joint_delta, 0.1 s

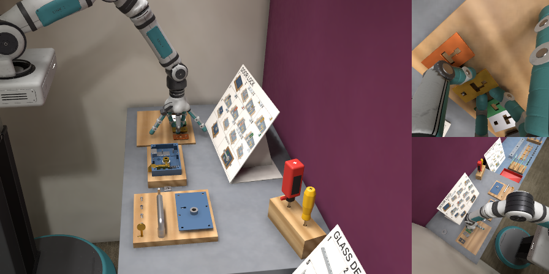R joints -18 61 89 1 30 -71, 600 172 844, 0 0 -100, 4 100 0, 31, tips 0 -24 146, 104 -34 137, 11 21 145, -12 20 145, -106 -34 135. Torso joints 826. Base. Camera 452 -1350 1713, 15 85 -51, 99 -16 2

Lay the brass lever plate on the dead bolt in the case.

R500498500500501499485t500521489i496501503m495483492r506484492l506502504 B500500500
